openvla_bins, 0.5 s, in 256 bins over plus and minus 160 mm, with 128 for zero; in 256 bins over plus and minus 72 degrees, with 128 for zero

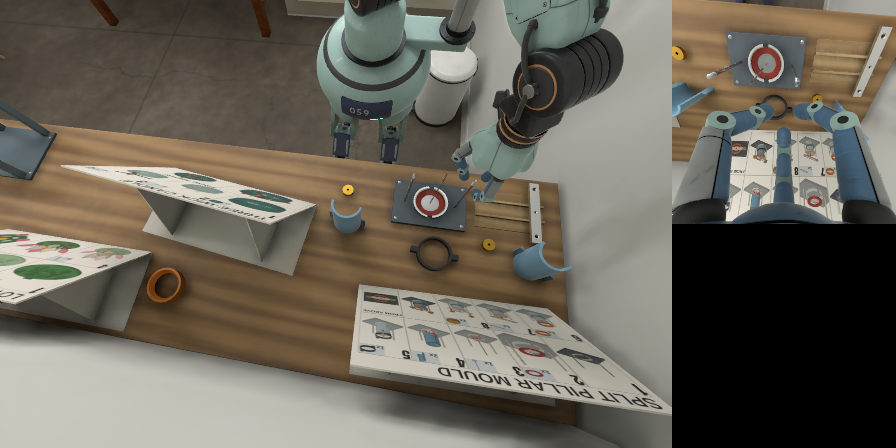R 264 -81 572, 5 33 94, 81 54 -24, 27, tips 0 -22 146, 19 11 146, -19 11 146. Base. Camera 731, -6 -34 -94

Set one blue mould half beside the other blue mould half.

196 193 110 127 123 115 49 128 128 128 128 128 128 128 128 128 128 128 128
